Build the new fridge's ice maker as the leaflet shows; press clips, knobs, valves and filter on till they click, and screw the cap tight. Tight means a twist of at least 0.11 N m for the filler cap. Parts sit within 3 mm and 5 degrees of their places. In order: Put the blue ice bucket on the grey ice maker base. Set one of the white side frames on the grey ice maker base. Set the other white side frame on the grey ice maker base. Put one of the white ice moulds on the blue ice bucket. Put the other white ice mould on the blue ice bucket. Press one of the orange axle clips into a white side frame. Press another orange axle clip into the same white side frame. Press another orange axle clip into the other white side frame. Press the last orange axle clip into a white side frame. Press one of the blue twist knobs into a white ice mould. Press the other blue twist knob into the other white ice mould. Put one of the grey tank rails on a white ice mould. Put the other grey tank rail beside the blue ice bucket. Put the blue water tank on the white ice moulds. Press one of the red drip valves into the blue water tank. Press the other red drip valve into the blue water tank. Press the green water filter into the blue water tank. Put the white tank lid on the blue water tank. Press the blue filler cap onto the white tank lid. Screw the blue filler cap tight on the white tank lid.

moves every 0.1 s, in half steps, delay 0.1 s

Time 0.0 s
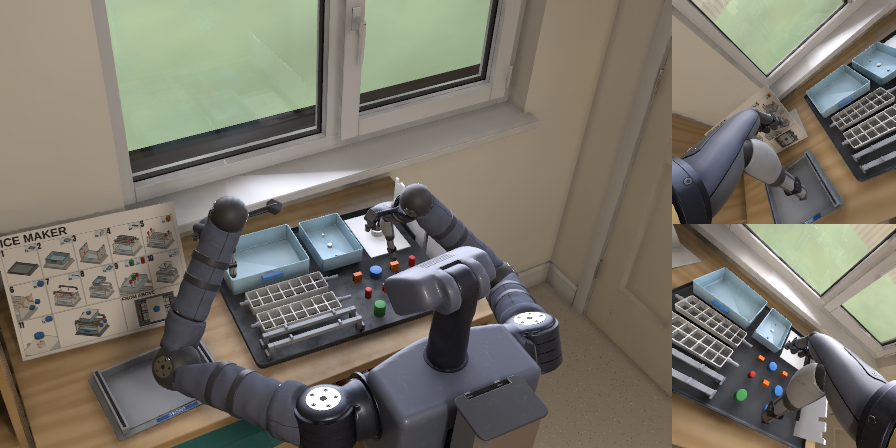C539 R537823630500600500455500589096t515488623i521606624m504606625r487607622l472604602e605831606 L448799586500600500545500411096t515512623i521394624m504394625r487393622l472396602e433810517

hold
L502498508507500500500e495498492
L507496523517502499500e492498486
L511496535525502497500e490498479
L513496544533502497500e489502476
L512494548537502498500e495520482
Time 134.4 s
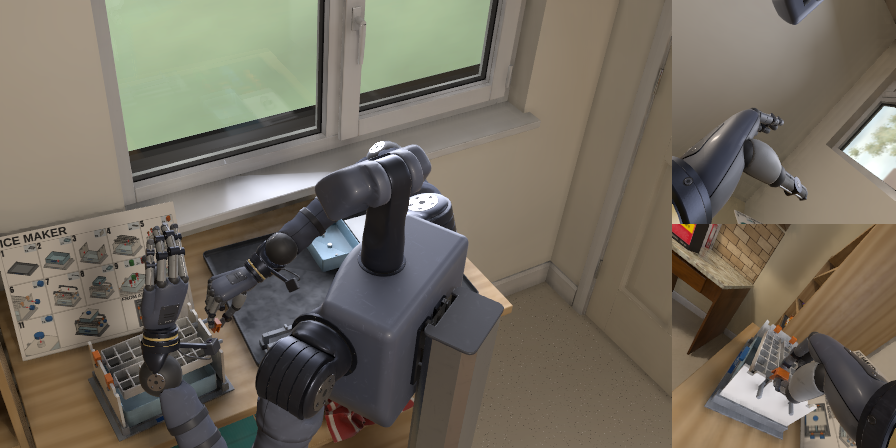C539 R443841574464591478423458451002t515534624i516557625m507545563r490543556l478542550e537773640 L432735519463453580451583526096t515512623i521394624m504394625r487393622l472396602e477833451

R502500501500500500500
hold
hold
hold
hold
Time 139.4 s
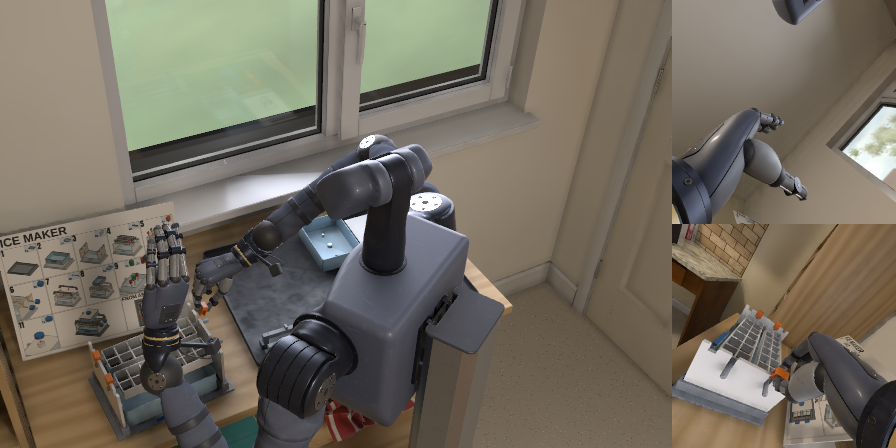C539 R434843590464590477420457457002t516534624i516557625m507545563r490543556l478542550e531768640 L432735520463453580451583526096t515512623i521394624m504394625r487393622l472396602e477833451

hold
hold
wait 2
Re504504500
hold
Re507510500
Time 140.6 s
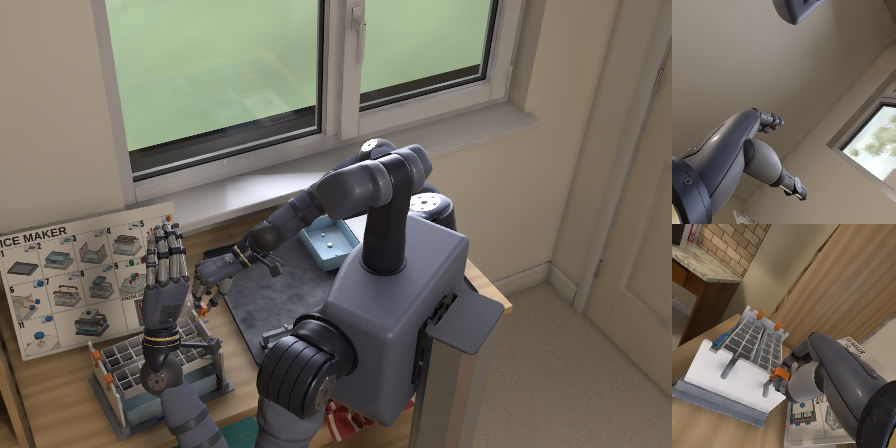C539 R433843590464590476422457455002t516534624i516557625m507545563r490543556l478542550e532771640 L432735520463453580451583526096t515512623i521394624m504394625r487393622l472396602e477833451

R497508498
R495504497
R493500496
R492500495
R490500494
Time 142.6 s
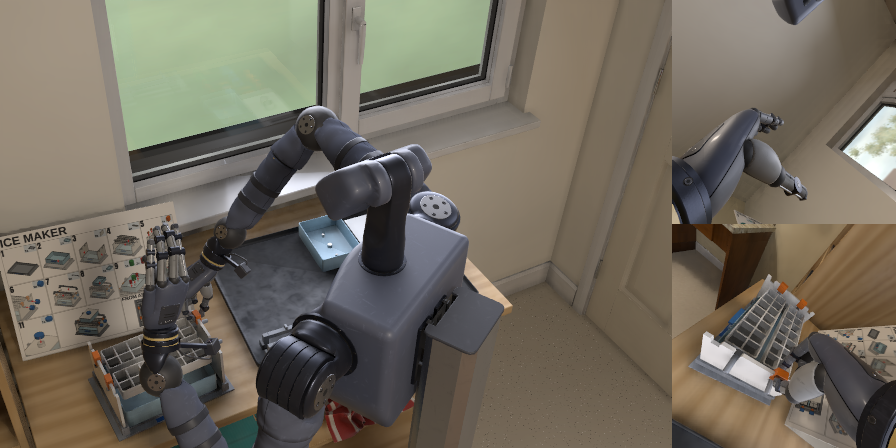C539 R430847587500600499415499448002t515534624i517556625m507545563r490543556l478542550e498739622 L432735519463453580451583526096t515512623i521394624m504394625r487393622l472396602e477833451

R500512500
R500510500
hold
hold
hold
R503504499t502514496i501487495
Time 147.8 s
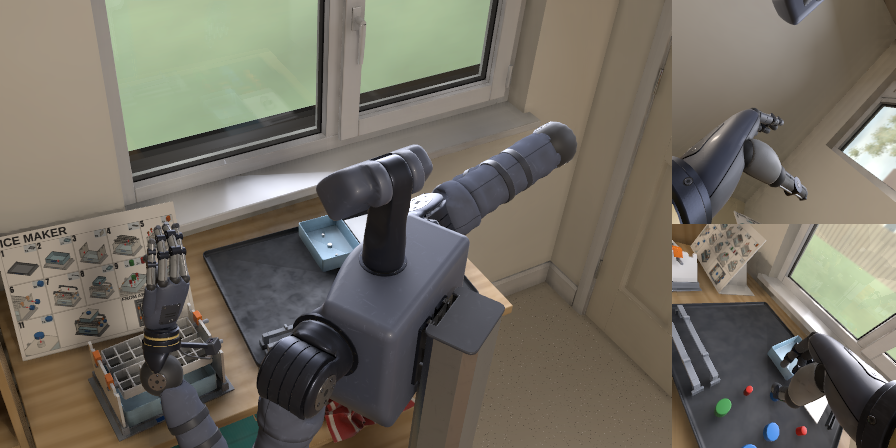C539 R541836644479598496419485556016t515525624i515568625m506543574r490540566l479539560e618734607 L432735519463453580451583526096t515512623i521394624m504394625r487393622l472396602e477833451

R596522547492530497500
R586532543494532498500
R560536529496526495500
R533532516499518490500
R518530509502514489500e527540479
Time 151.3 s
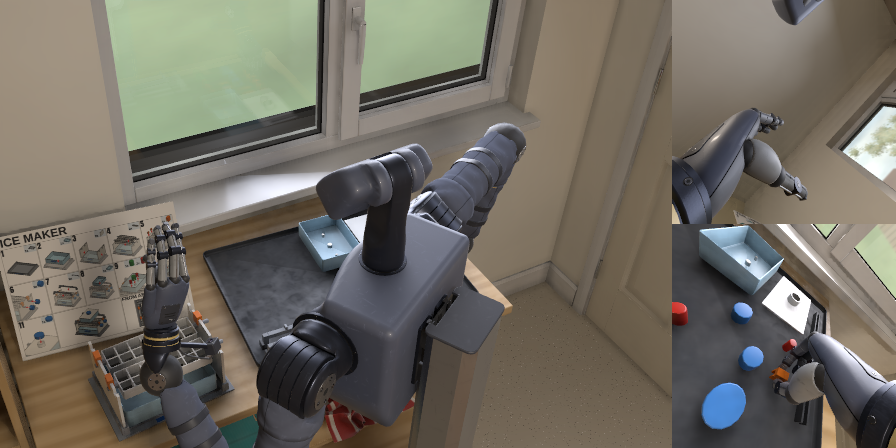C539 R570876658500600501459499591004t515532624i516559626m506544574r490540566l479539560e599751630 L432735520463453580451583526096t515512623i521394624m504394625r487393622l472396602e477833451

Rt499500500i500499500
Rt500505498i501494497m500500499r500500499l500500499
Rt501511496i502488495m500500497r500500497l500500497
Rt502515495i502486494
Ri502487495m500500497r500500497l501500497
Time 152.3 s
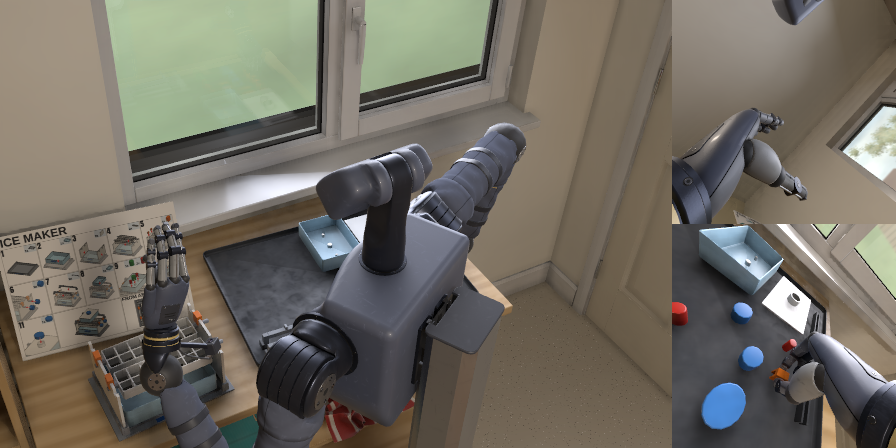C539 R570876658499600501459499591002t515533624i516556625m507544568r490540560l479540554e599751630 L432735520463453580451583526096t515512623i521394624m504394625r487393622l472396602e477833451

Re491498506 Le500502500
Rm500500497l500501498
Rm500500497r499501498e491498506 Le500502500
hold
Re491498506 Le499500502
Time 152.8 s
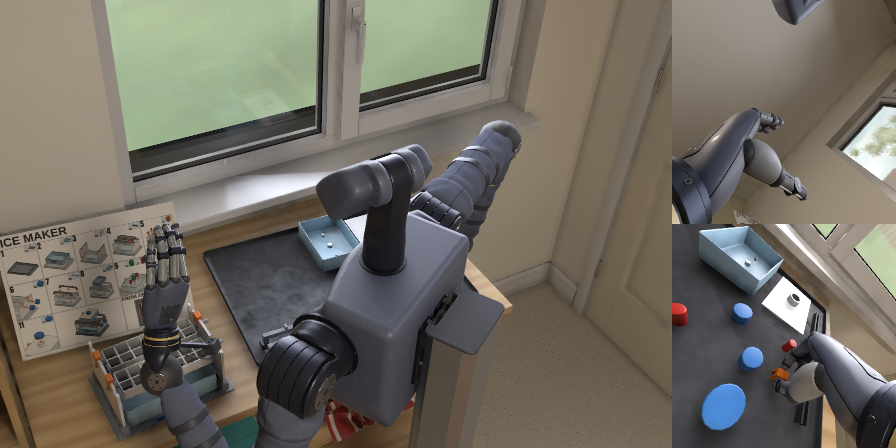C539 R570876658500600500459499591002t515533624i516556625m507544564r490541557l478541552e596750631 L432735520463453580451583526096t515512623i521394624m504394625r487393622l472396602e477833451

Rm500501499r500502499l500501499
Re492496505
hold
R501488498e490486505
R500462500
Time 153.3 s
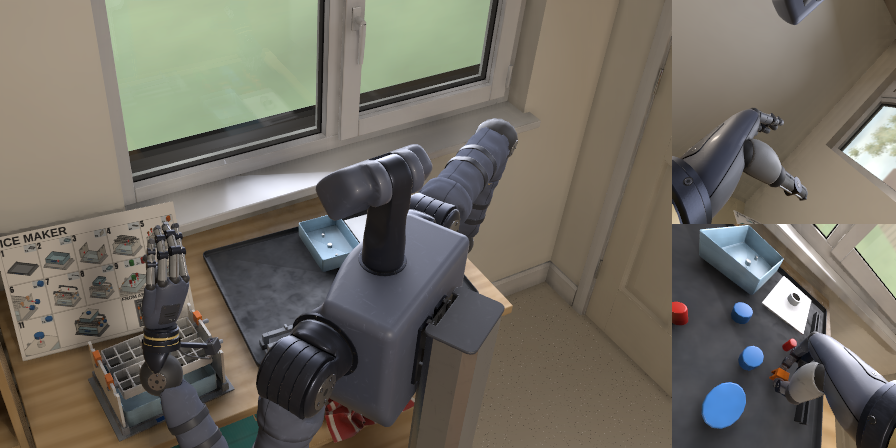C539 R570875658499600500459499591003t515533624i516556625m507545562r490543556l478542551e594750632 L432735520463453580451583526096t515512623i521394624m504394625r487393622l472396602e477833451

R494442498499494502500
R476428497498484506500
R456426491495476511500
R436430488490472515500
R423436487488470519500
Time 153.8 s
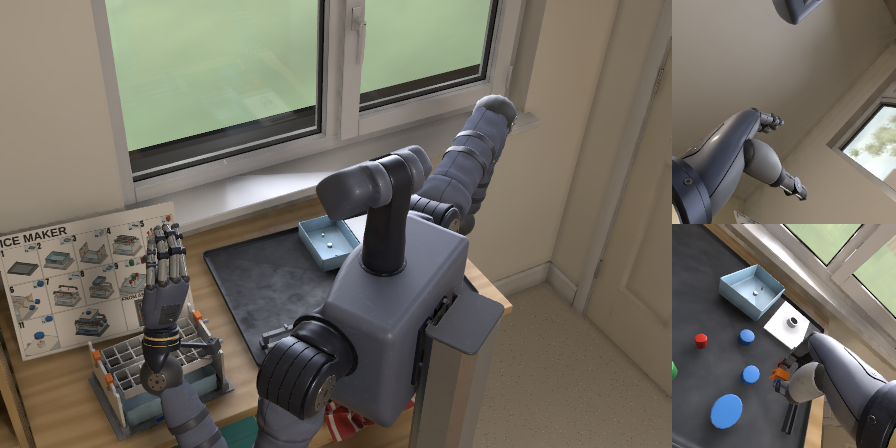C539 R563858656494600498447499585003t515533624i516556625m507545562r490543556l478542551e591735632 L432735519463453580451583526096t515512623i521394624m504394625r487393622l472396602e477834451

R417438485488470519500
R414442479486470517500
R410448474488470519500
R408460465494468517500
R406470457499468516500
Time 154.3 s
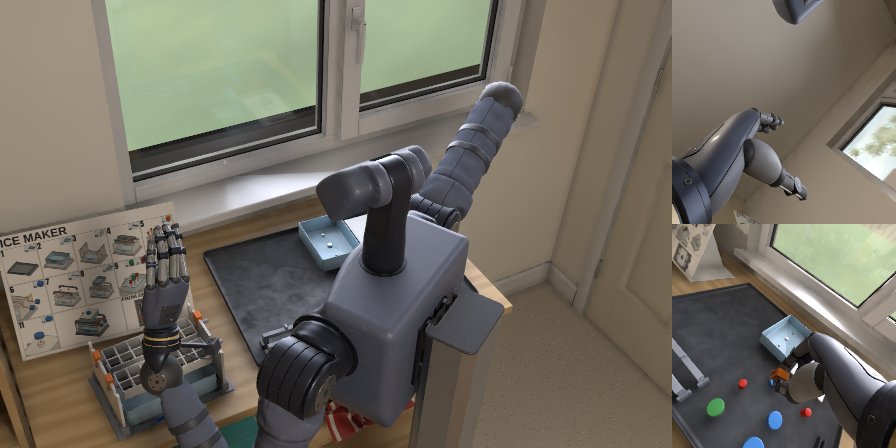C539 R536842649480596483424495564003t515533624i516556625m507545562r490543556l478542551e592725627 L432735519463453580451583526096t515512623i521394624m504394625r487393622l472396602e477834451

R406480450502470515500
R407488445504470517500
R409494442504470517500
R410498440505472515500
R409500442505472515500
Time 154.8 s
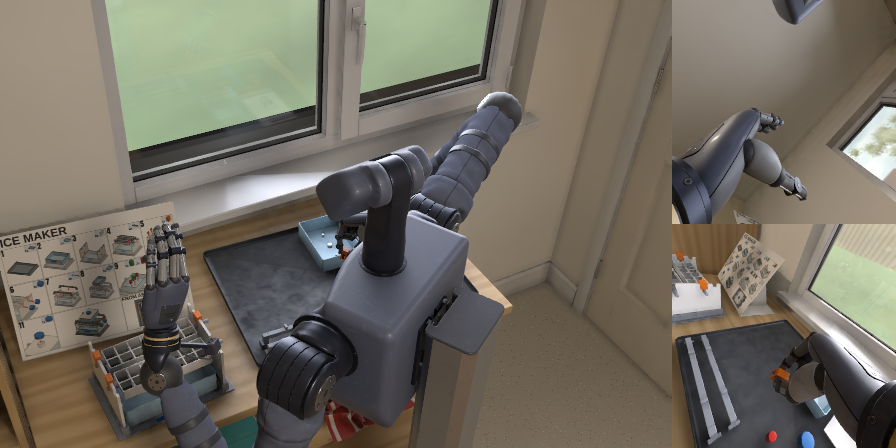C539 R513839635472594479411483543003t515533624i516556625m507545562r490543556l478542551e593732630 L432735519463453580451583526096t515512623i521394624m504394625r487393622l472396602e477834451

R408500439505472515500
R408500439505472515500
R410500440504472517500
R411498439505472515500
R413498435505474515500e478608498
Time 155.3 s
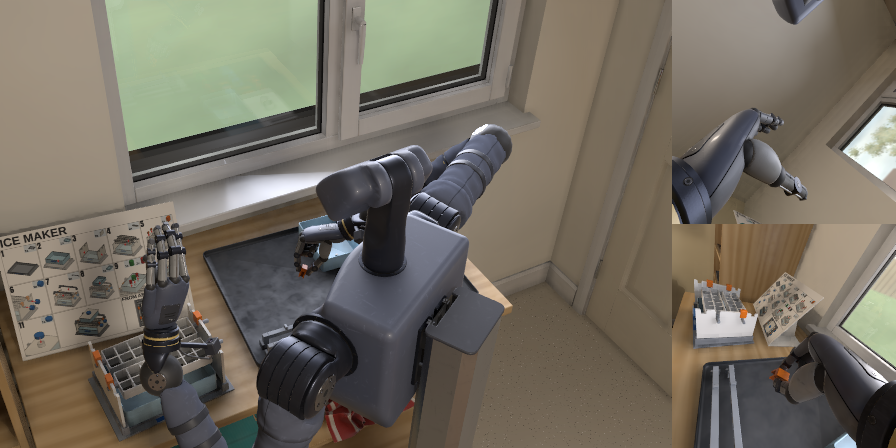C539 R488839618466591475406469517003t515533624i516556625m507545562r490543556l478542551e593755633 L432735520463453580451583526096t515512623i521394624m504394625r487393622l472396602e477834451

R416496430508472514500e471612493
R420496428510470511500
R421494426513470509500
R423494423516472508500
R426494419516472508500
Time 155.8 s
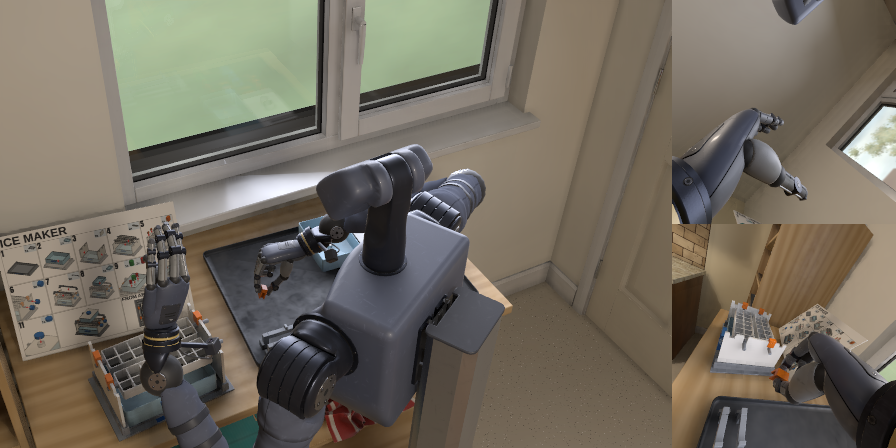C539 R466838599464589474409460487003t515533624i516556625m507545562r490543556l478542551e582784632 L432735520463453580451583526096t515512623i521394624m504394625r487393622l472396602e477833451

R427494418516470508500
R430494420517470506500
R436496426517470506500
R449506442513474506500
R469524463506484506500
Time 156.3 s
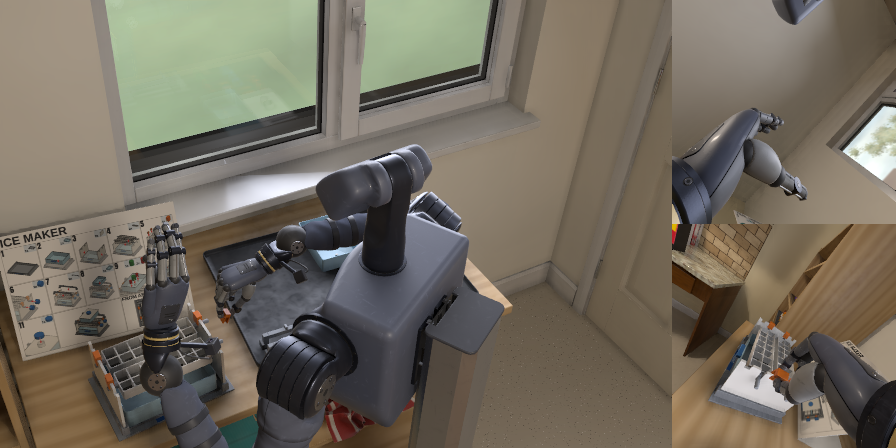C539 R447837577465591478420458456003t515533624i516556625m507545562r490543556l478542551e559803627 L432735519463453580451583526096t515512623i521394624m504394625r487393622l472396602e477833451

R486528484502492504500
R498514496
hold
hold
hold
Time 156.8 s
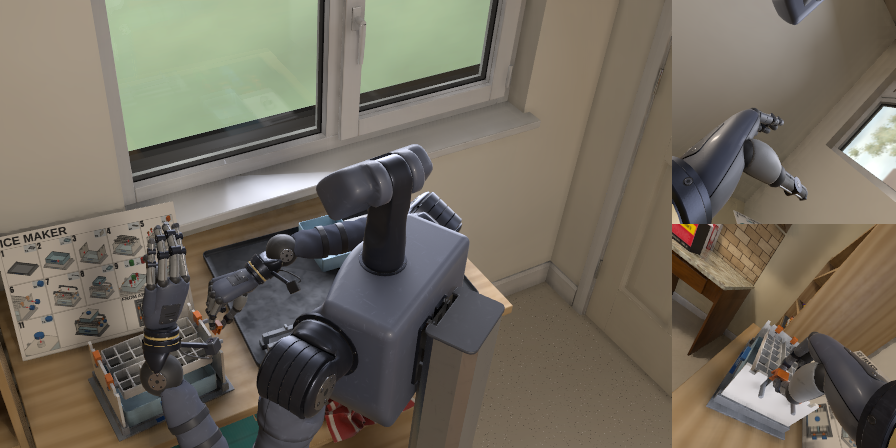C539 R444841574464591478424458451003t515533624i516556625m507545562r490543556l478542551e553806625 L432735520463453580451583526096t515512623i521394624m504394625r487393622l472396602e477833451

R498502499
R498506499497502501500
R499510497497504501500
R498512496497504501500
R498512496497504501500
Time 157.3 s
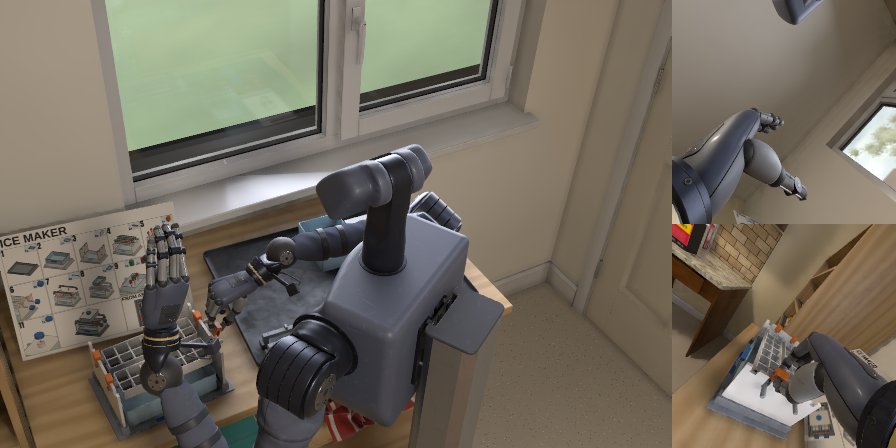C539 R443842574464590477423457453003t515533624i516556625m507545562r490543556l478542551e553806625 L432735520463453580451583526096t515512623i521394624m504394625r487393622l472396602e477833451

R499510497497504501500
R498508499
R497508498
R493504496
R490500494
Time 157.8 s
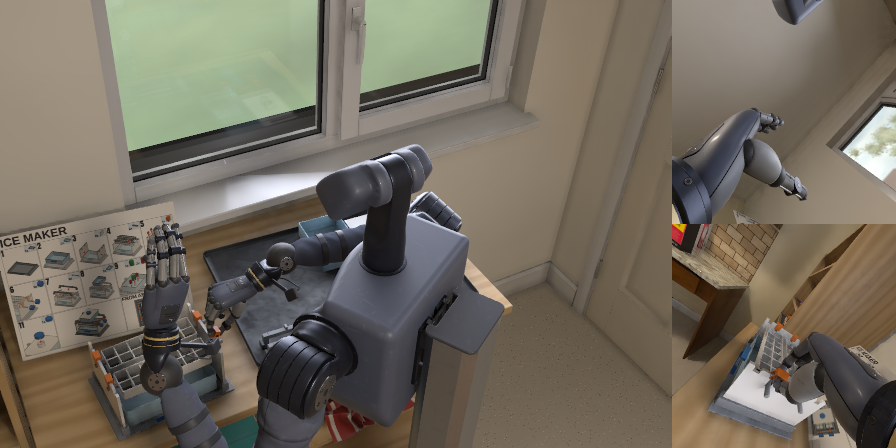C539 R442845573463590476422456456002t515533624i516556625m507545562r490543556l478542551e553808623 L432735520463453580451583526096t515512623i521394624m504394625r487393622l472396602e477833451

R490500494
R492500495504500493500
R492500495510500485500
R492498495513500480500
R492498495515500476500
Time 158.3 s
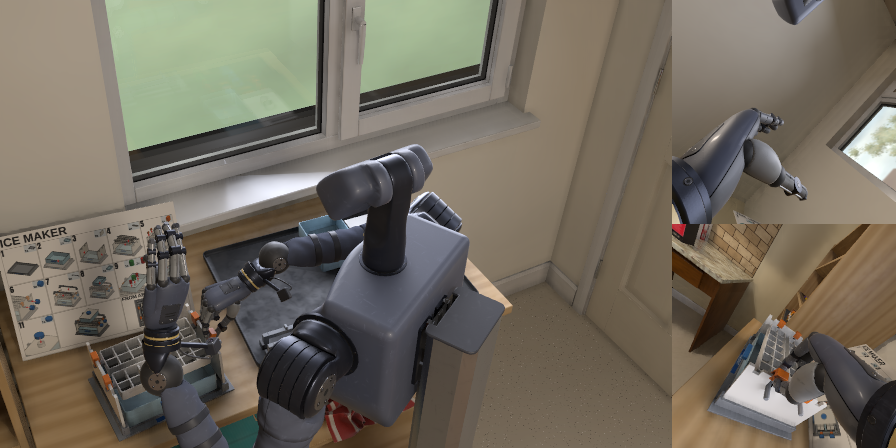C539 R440845572470593480419464454003t515533624i516556625m507545562r490543556l478542551e549810622 L432735520463453580451583526096t515512623i521394624m504394625r487393622l472396602e477833451

R492498495514500478500
R492500495513500480500
R493502496513500480500t503514496i502488496
R493504496513500480500
R493504496512500481500
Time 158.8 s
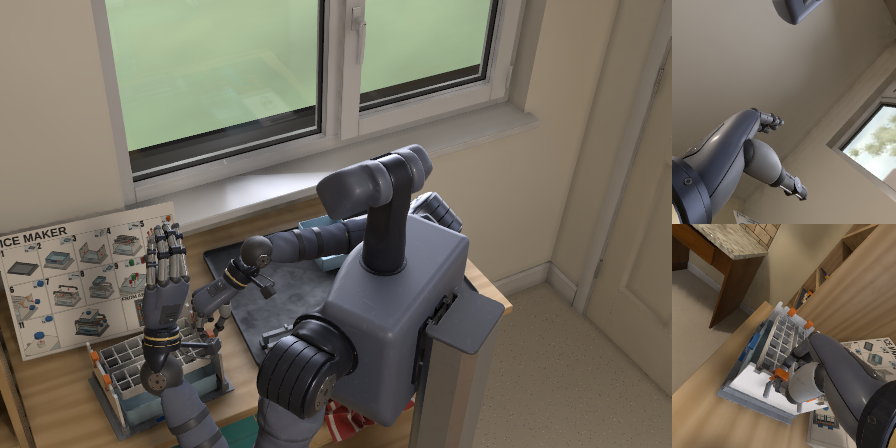C539 R439845571489599493414487451002t515533624i516556625m507545562r490543556l478542551e537809621 L432735520463453580451583526096t515512623i521394624m504394625r487393622l472396602e477833451

R496506495511500483500
R499508497508500488500
R503508502
R507508504501498498500
R505508503
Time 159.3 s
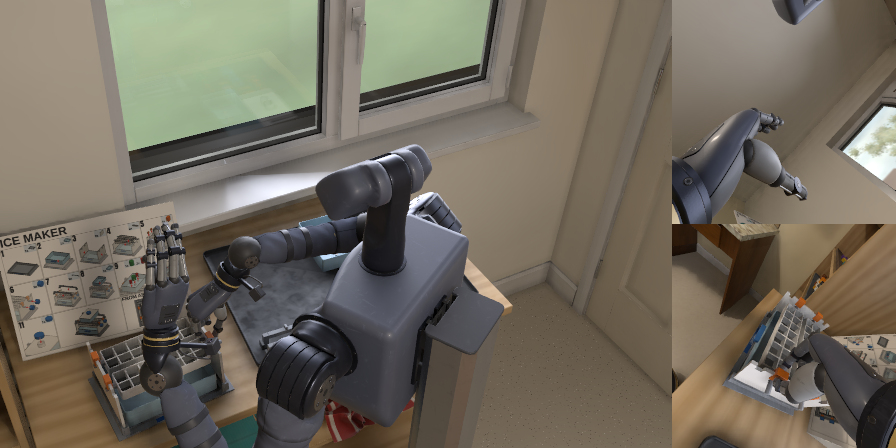C539 R439847571500600500413500450002t516534624i516557625m507545562r490543556l478542551e530807620 L432735519463453580451583526096t515512623i521394624m504394625r487393622l472396602e477833451

R502510501
R501512498
R503512499
hold
hold
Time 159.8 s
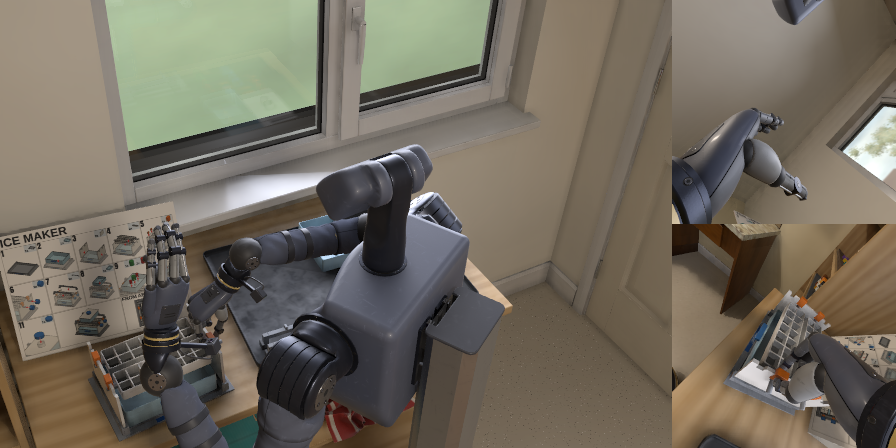C539 R440848571500600500414500450002t515534624i516557625m507545562r490543556l478542551e531808620 L432735519463453580451583526096t515512623i521394624m504394625r487393622l472396602e477833451

R500504500
R498500499500500500500t502510497i502490497
R498500499t500504499i500497499
Rt500499500i500501500
Rt500498500i500502500
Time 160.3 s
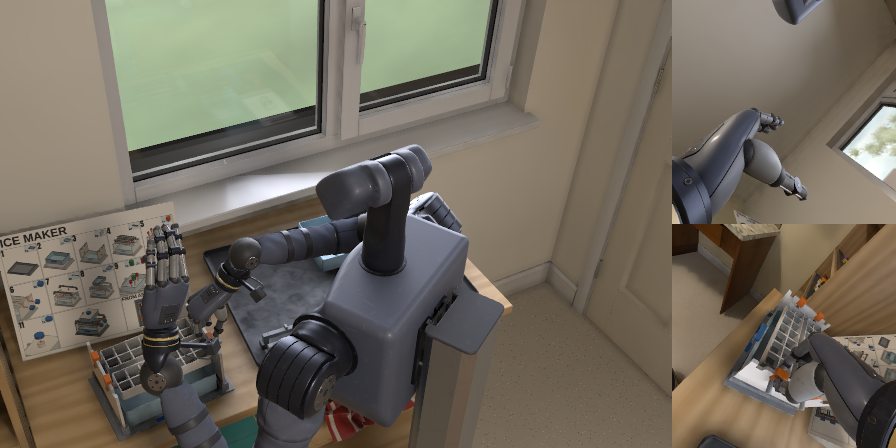C539 R439848571500600500414500450003t515533624i516557626m507545562r490543556l478542551e530808620 L432735519463453580451583526096t515512623i521394624m504394625r487393622l472396602e477833451

Rt500497500i500503500
Rt500496500i499504500
Rt500493500i499509500m500499505r500498504l500498504
Rt500495500m500499504l500499503
Rt500498500m500499507r500498507l501498505
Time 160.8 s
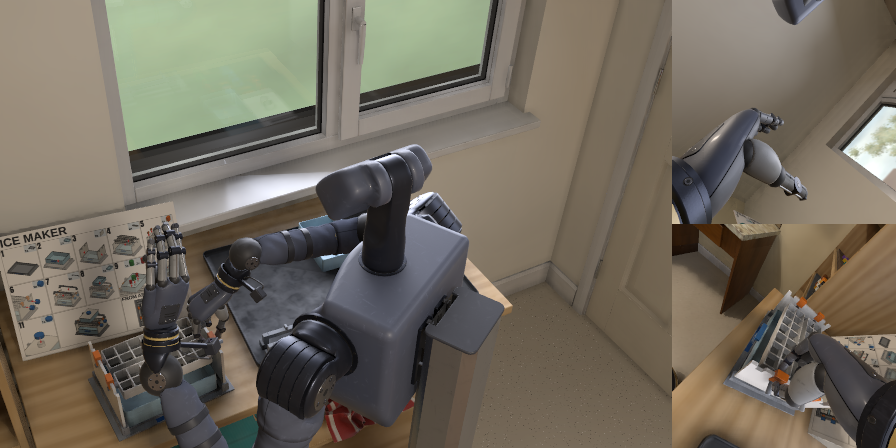C539 R440848571500600500414500450013t515526624i515565626m507544565r490542558l478541553e531808620 L432735520463453580451583526096t515512623i521394624m504394625r487393622l472396602e477833451

Rr500500504l501500503
R500496500m499501504r500500502l500500503
R500482500m499501503r500500502l500500502
R500468500m500500502r500500502
R500464500m500500502r500500502l500500501
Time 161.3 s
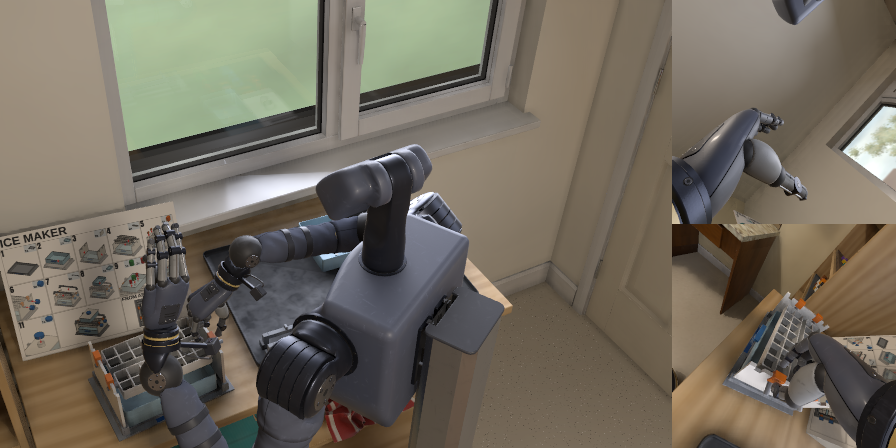C539 R440846571500600500414500450016t515526624i515568626m506544572r490541563l478540558e530807620 L432735520463453580451583526096t515512623i521394624m504394625r487393622l472396602e477833451

R500468500m500500502r500500502l500500501
R500480500
hold
Rm500500501
Rl501499501
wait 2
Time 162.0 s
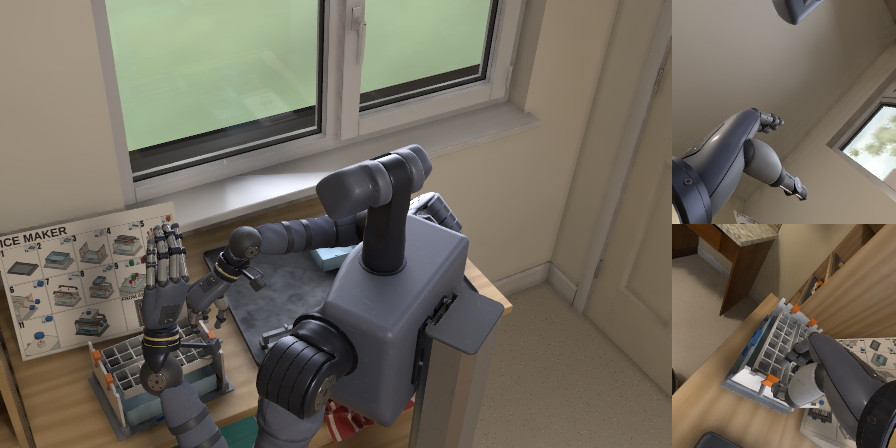C539 R440840571500600500414500450016t515526624i515568626m506544574r490541566l479539560e529805621 L432735519463453580451583526096t515512623i521394624m504394625r487393622l472396602e477833451

Rt500499501i500502501m500500501
Rt500491502i500511502m499501510
Rt500478502i501523501m498513533
Rt500469499i505529498m499543547
Rt500472497i508525497m499557537
Rm502543516
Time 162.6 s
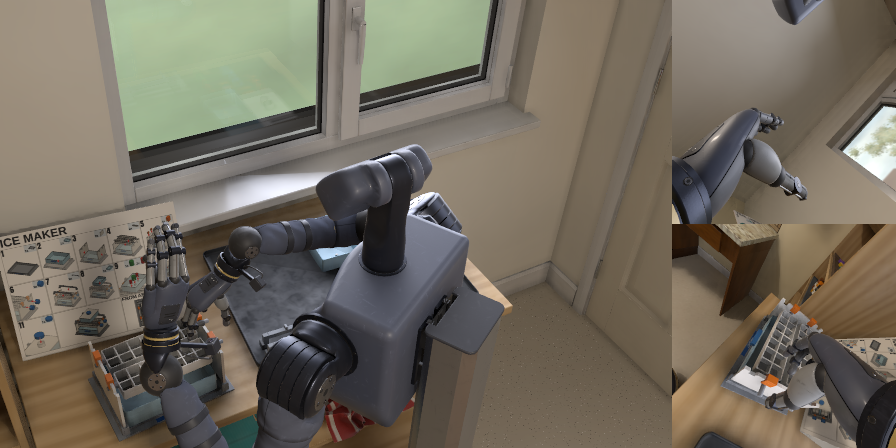C539 R440840571500600500414500450068t515500626i518596626m504570619r490541566l479539560e529805621 L432735520463453580451583526096t515512623i521394624m504394625r487393622l472396602e477833451

Rm502524502
Rm501510499
hold
R502498501t500502500i500495501m500498499
R516492512500502500500t500510501i500486501m500488500
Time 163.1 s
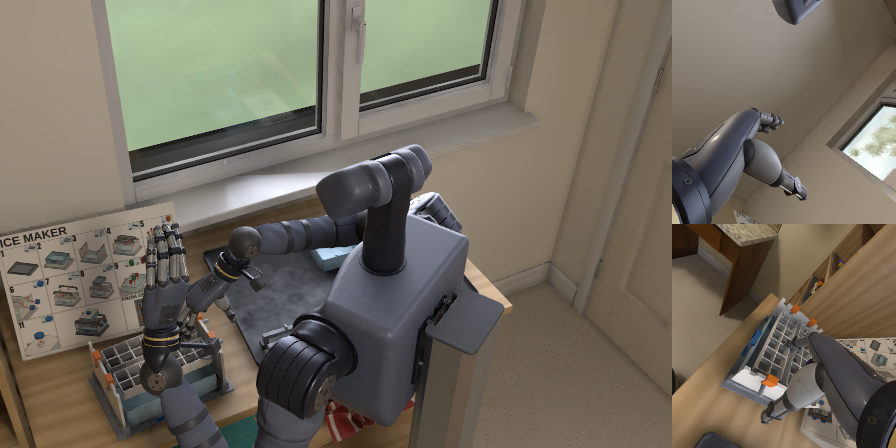C539 R440840571500600500414500450096t515488623i523605624m506606625r490541566l479539560e529805621 L432735519463453580451583526096t515512623i521394624m504394625r487393622l472396602e477833451

R535484531500506500500t500515501i500486500m500487500
R556486550498514499500t500514501i500489500m500487501
R573492563498520499500t500512500i500488500m500488500
R581496570500522500500t500512500i500494500m500488500
R581498570500520500500t500506500i500495500m500495500
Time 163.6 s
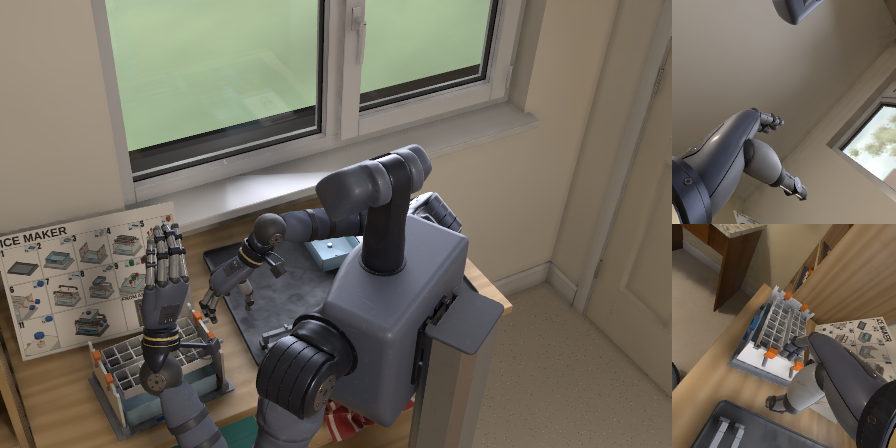C539 R453837583500600499408499460063t515507625i523584625m506586625r490541566l479539560e543802628 L432735520463453580451583526096t515512623i521394624m504394625r487393622l472396602e477833451

R579500569500518500500t500504500i500496500m500495500
R578502571500518500500i500498500m500499500
R578502571501518498500t500500499i500499500m500498500
R579500569499518497500t500502500i500498500m500498500
R578500571498518499500t500508499i500495499m500495499r500500498l500501498
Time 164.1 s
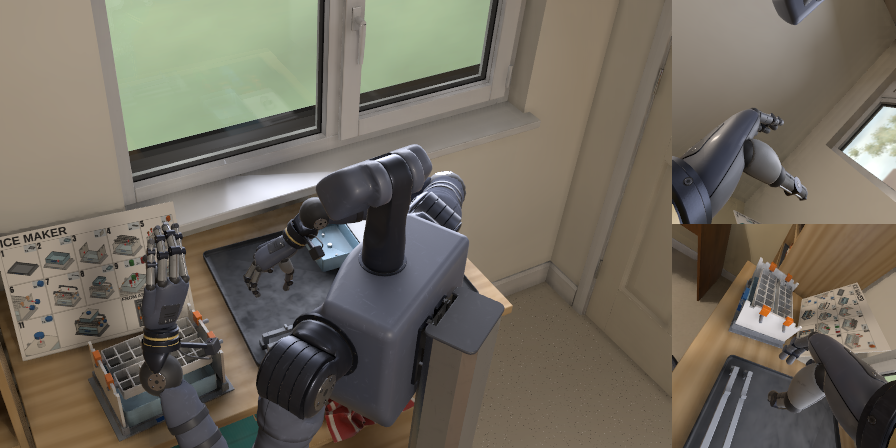C539 R475837603500600500403500477053t515513624i523581625m506580625r490541566l479539560e572788634 L432735520463453580451583526096t515512623i521394624m504394625r487393622l472396602e477833451

R580500572500516500500t500502500i500499500m500499500r500499500l500501500
R580500572500516500500t500499500
R579502569500518500500r500500501l500500501
R579502569501518498500
R579500569499518497500
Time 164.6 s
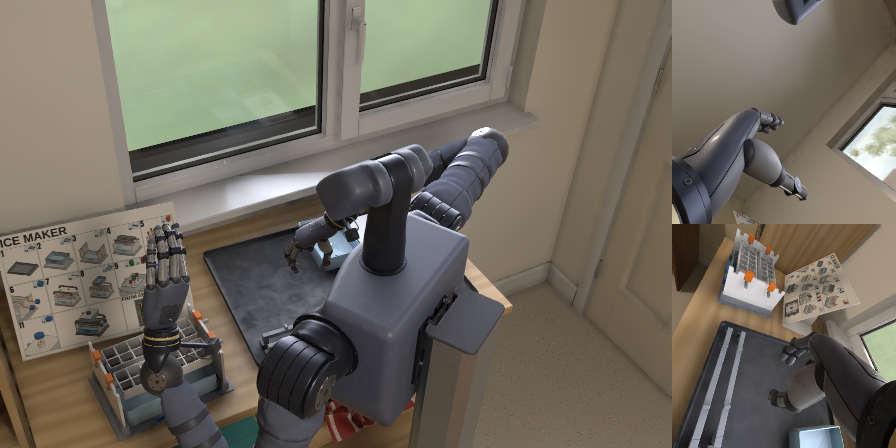C539 R497837623499600500400499494049t515515624i523579625m506579625r490540566l479540560e591758634 L432735520463453580451583526096t515512623i521394624m504394625r487393622l472396602e477833451

R576500570498518499500e515410481
R574502566500516500500e510428480
R571502564502516501500e519452477
R569500563501516498500e534484472
R567502562500516500500e543504470
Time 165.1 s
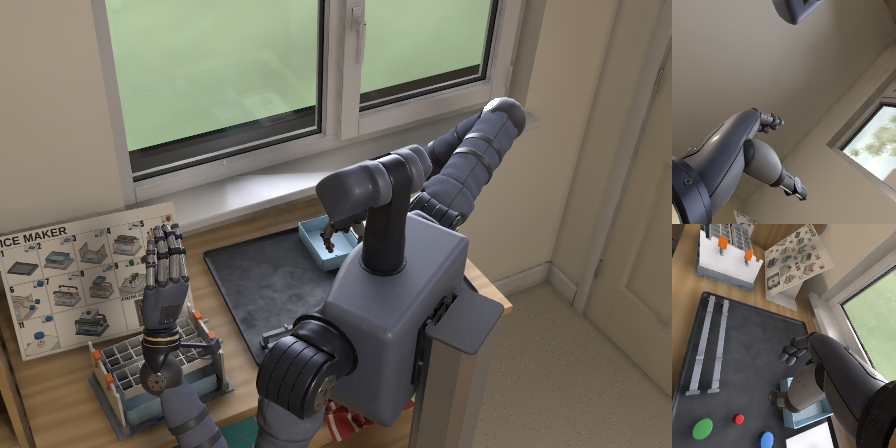C539 R517838641499600500400499510050t515515624i523579625m506579625r490540566l478540560e596735629 L432735519463453580451583526096t515512623i521394624m504394625r487393622l472396602e477833451

R572512562500518500500e538516474
R573530563500520500500e535528479
R563554557500522500500e521542492
R549574543499522497500e507548504
R531584527499520497500e489550517
